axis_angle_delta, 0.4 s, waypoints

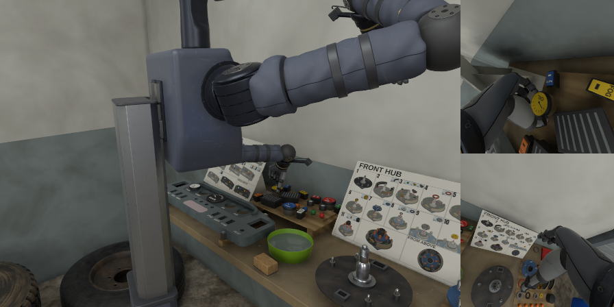R 490 -166 1438, 0 0 -100, 100 0 0, 96, tips 15 -12 123, 21 106 124, 4 106 125, -13 107 122, -28 104 102. L 543 405 934, -19 9 -98, -43 -90 0, 32, tips 15 -14 124, 16 -79 125, 6 -43 67, -10 -40 60, -21 -40 54. Base. Camera -215 -794 1492, 39 88 -27, 91 -41 -3

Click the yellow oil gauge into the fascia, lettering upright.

right position: 0.0 0.0 0.0
left position: -0.1 -0.1 2.6; rotation: 0.00 0.01 -1.00 1.0; gripper: 1.7; thumb: 0.1 -1.9 -0.3; index: 0.1 1.9 -0.3; middle: 0.0 -0.1 -0.4; ring: 0.0 -0.1 -0.3; little: 0.0 -0.1 -0.3
